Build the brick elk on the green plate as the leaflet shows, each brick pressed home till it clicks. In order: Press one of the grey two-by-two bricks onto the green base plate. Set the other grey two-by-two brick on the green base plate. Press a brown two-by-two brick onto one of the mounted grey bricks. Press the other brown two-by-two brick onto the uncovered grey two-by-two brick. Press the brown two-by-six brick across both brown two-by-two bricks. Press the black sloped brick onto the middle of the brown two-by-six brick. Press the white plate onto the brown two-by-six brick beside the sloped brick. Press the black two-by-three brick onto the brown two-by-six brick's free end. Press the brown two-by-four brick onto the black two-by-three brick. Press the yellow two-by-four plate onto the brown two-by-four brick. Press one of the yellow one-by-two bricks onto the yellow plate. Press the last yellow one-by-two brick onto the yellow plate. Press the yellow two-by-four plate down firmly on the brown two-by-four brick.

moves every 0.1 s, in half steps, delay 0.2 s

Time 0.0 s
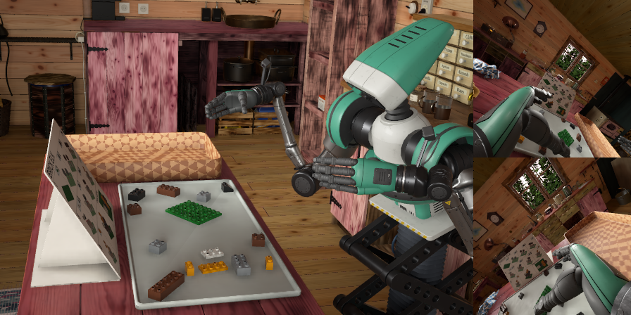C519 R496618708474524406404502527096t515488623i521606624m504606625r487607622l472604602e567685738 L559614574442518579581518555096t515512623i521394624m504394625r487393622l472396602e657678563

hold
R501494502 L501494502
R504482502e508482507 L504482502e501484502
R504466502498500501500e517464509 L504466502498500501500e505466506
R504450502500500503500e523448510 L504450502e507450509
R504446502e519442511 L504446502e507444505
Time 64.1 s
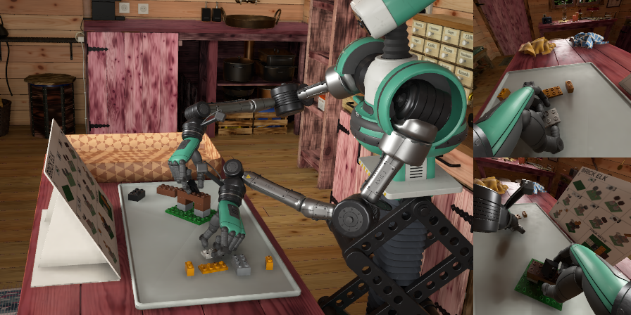C519 R475658648533593485438509422019t515523625i515571626m507544574r490540566l478539559e540612724 L488679586453586479459500591026t516482606i516424608m506457574r490460566l479461560e575648582

R490490490530498479500t500504499i500495499r500500499
R491490492528500481500t500502500i500498500
R495494494517500489500
hold
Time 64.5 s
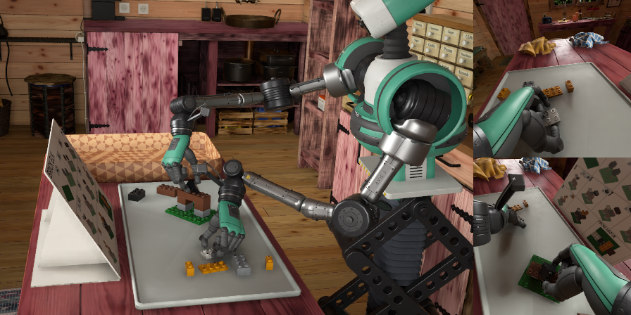C519 R474656647548588503443534426014t515526624i515567625m507544574r490540566l478539559e532607712 L488679586453586479459500591026t516482606i516424608m506457574r490460566l479461560e575648582

Rr500500501
R500500500500500500500t500503500i500497500
R500500500t500505500i500495500
Rt500505500i500494500
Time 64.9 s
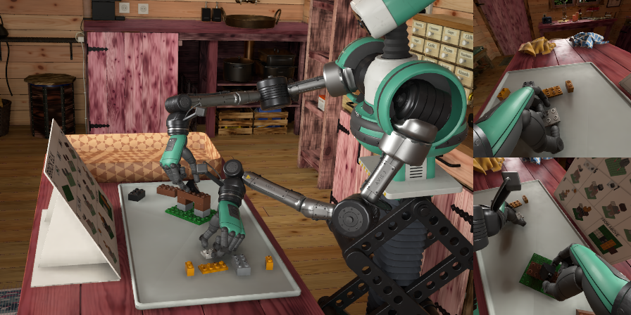C519 R473656647549587506443537427014t515527625i515568626m507544574r490540566l478539559e531606711 L488679586453586479459500591026t516482606i516424608m506457574r490460566l479461560e575648582

Rt500505500i500494500
Rt500504499i500496499r500500499
Rt501509497i502491497m500500497r500500498l501500499
Rt501515495i502487495r500500497l501500497
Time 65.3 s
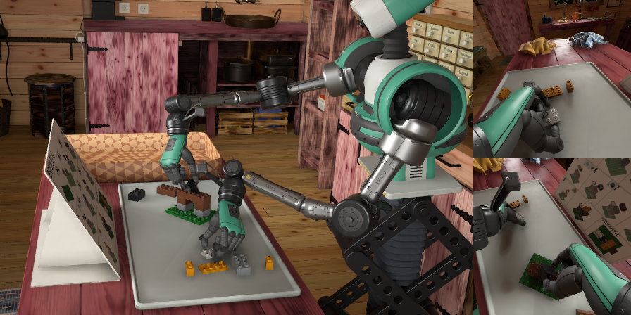C519 R473656647549587506443537427009t515529625i515564626m507544574r490540566l478539559e531606711 L488679586453586479459500591026t516482606i516424608m506457574r490460566l479461560e575648582

Rm500500497r500500497
Rt501515496i502487496m500500497r500500497l501500498
Rm500500497r500500497l500500498
Rm500500497r500500497l500500498
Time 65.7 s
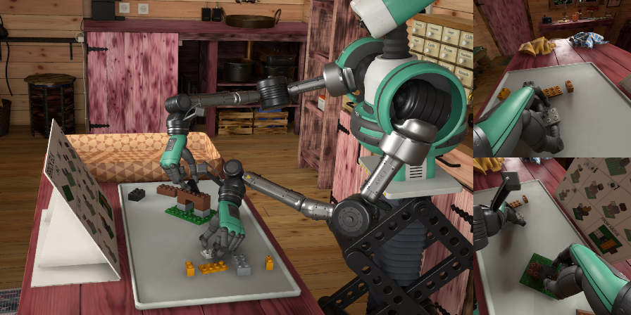C519 R473656647549587506443537427007t515531624i515562625m507544571r491540563l479540556e531606711 L488679586453586479459500591026t516482606i516424608m506457574r490460566l479461560e575648582

hold
Rm500500497r500500497l500501498
hold
Rm500500497r499501498l500501498
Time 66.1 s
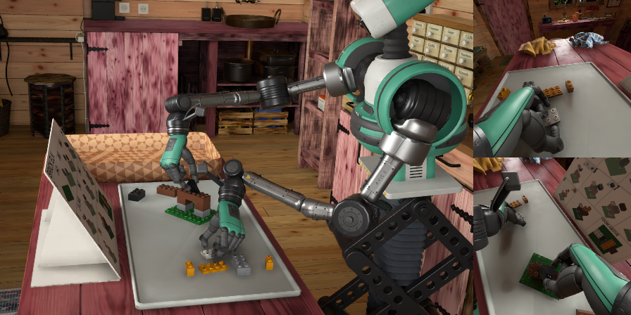C519 R473656647549587506443537427007t515531624i516563625m507544567r491540560l479540554e531606711 L488679586453586479459500591026t516482606i516424608m506457574r490460566l479461560e575648582

R500498500
R500492500m500501497r500501499l500501498
R501486502
R507480512502500499500t502514496r500501499
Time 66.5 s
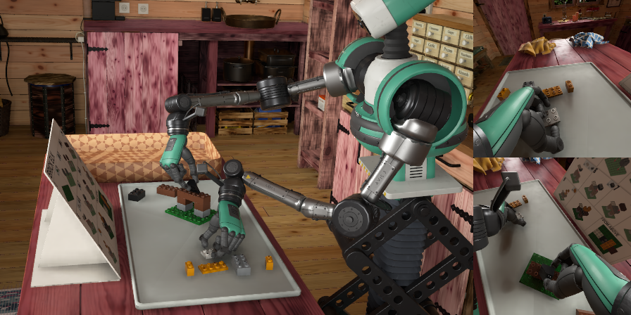C519 R473655647549587506443537427007t515532624i516563625m507544564r490541557l478541552e531606711 L488679586453586479459500591026t516482606i516424608m506457574r490460566l479461560e575648582

R515480529505500496500
R527490550509502495500
R537508567514502492500r500502499
R543524578517500489500
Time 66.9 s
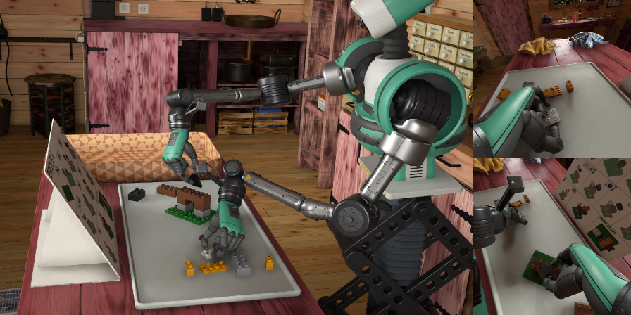C519 R476652652551586508444541428007t515532624i516563625m507545563r490541557l478542551e532605716 L488679586453586479459500591026t516482606i516424608m506457574r490460566l479461560e575648582

R543536581519500488500
R542546579520502490500
R538554572520502490500e522502534
R530556555517500489500
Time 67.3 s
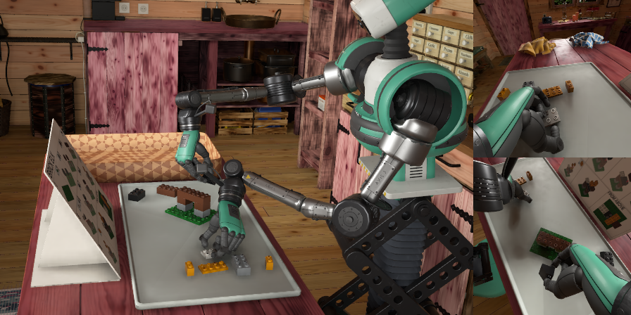C519 R485659669557580518446553435007t515532624i516563625m507545563r490543556l478542551e538606725 L488679586453586479459500591026t516482606i516424608m506457574r490460566l479461560e575648582

R521552537514500492500
R512544519509500495500
R505532509506500498500t502510497i501490497
R501518502t500504499i500496499
